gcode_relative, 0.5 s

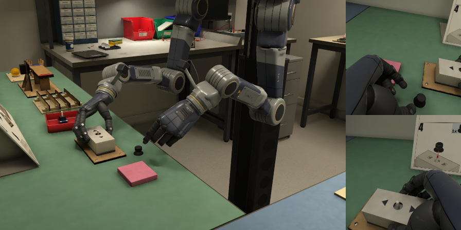R 592 71 35, 8 66 -75, 99 1 13, 48, tips 17 15 124, 21 79 125, 4 78 125, -13 77 122, -27 76 109. L 488 198 58, 33 -57 -75, -87 -50 0, 17, tips 15 -24 124, 16 -69 126, 7 -43 74, -10 -40 66, -21 -39 59. Base. Camera 884 921 435, -50 -79 -36, -84 54 1

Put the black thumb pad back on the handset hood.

T1 G91 G1 X0.0 Y-0.1 Z-5.4 A0.0 B0.0 C0.0 S32.8
T1 M100 (thumb) 3.7 6.7 -4.2
T1 M100 (index) -1.0 -4.8 -1.9
T1 M100 (middle) -0.3 -1.4 -0.8
T1 M100 (ring) -0.3 -1.6 0.2
T1 M100 (little) -0.2 -1.9 -0.1
T2 G91 G1 X-0.5 Y-0.3 Z0.3 A0.0 B0.0 C0.0 S16.6
